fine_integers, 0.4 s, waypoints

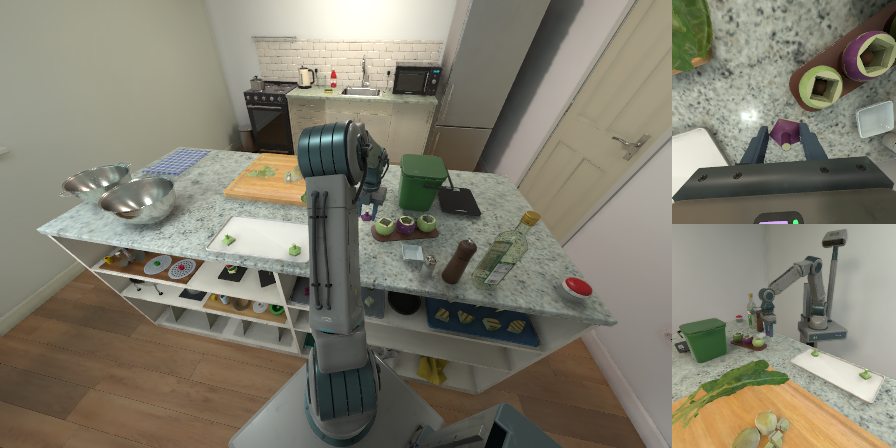R 361 -439 108, 0 1 -100, -92 -38 0, 44. Base. Head -45 42. Camera -17 91 638, 53 -52 -67, -70 -71 0
36103,-43871,10841,-26083,17384,76,4363,0,0,0,-7776,7303

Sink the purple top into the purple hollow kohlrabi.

28640,-54787,11889,-25329,18539,122,4329,-1,0,0,-7777,7303
